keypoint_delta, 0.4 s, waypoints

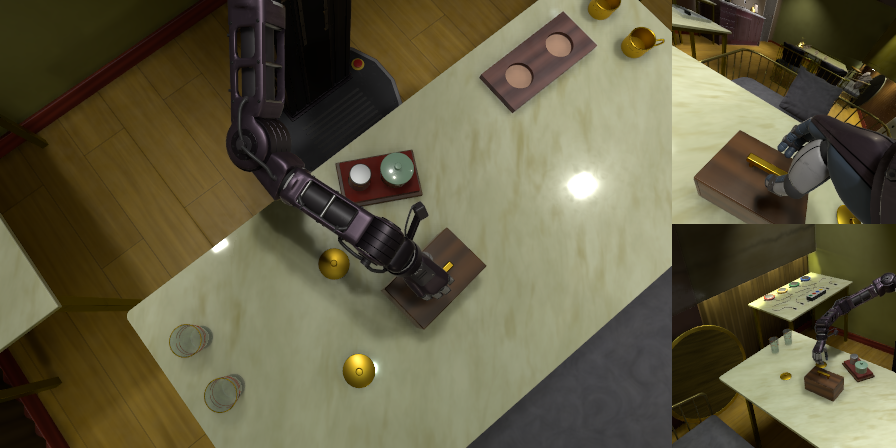R 177 854 76, 24 95 20, 68 -2 -73, 32, tips 13 17 104, 18 61 105, 3 62 106, -11 63 102, -23 64 91. Base. Camera 1043, -1 98 19, 100 1 0

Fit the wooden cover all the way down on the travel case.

R519501483482503499493504496t500500500i500500500m500500499r500500500 B500500500
